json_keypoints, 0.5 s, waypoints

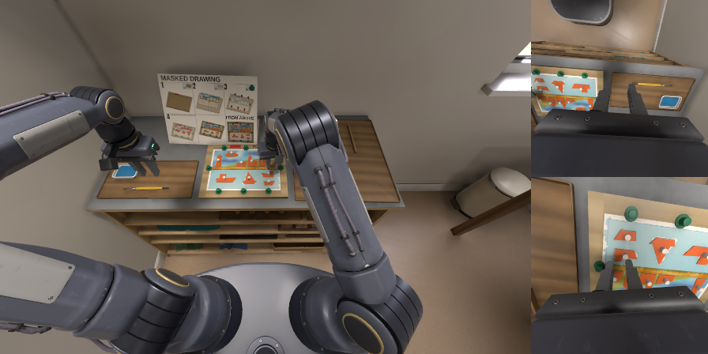R 558 -25 86, 0 4 -100, -22 97 4, 20. L 397 332 272, 0 0 -100, 0 100 0, 28. Base. Head 0 56. Camera 44 2 768, 56 0 -83, 0 -100 0
{"right": {"points": [558.8, -29.3, 206.4, 562.7, -43.9, 85.7, 553.9, -5.2, 87.3]}, "left": {"points": [397.2, 332.2, 391.7, 396.9, 355.8, 271.6, 397.0, 307.6, 271.8]}, "base": [0.0, 0.0, 0.000], "head": [0.001, 0.976]}

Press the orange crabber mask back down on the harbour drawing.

{"right": {"points": [558.5, -10.3, 196.2, 563.4, -30.2, 76.3, 554.4, 8.5, 76.1]}, "left": {"points": [397.0, 331.7, 391.9, 396.9, 355.3, 271.8, 396.9, 307.1, 272.0]}, "head": [0.002, 0.976]}
